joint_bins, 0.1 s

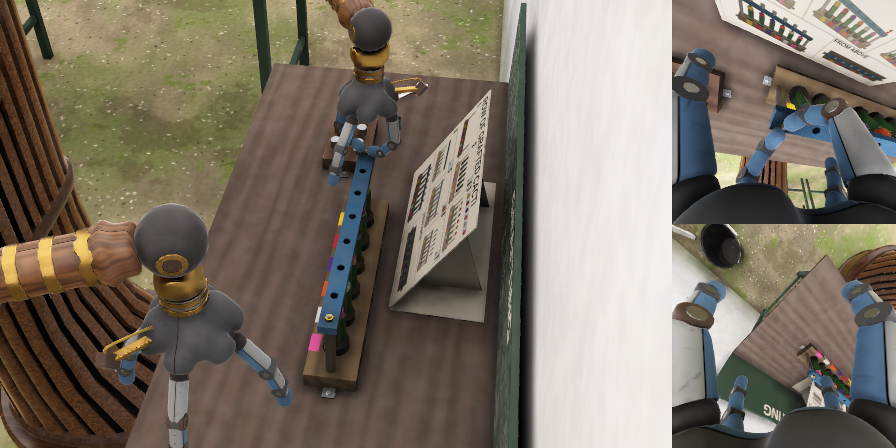R joints 86 94 -82 104 96 -97 -72, 558 -594 380, 0 0 -100, 0 100 0, 195, tips 0 -110 179, 109 0 179, 0 109 179, -109 0 179. L joints 44 76 -91 103 -101 87 34, 672 147 186, -1 -10 -100, 91 -42 4, 7, tips 0 14 162, 121 0 174, -1 -13 162, -122 0 174. Torso joints 415. Base. Camera 858 -1196 1328, -13 69 -71, 99 17 -2

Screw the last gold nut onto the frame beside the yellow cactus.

128 128 128 128 128 128 128 255 128 128 128 128 128 128 128 128 128 128 128 128 128 129 127 128 129 127 92 0 128 128 128 128 128 128 129 128 129 128 128 128 128 128 128 128
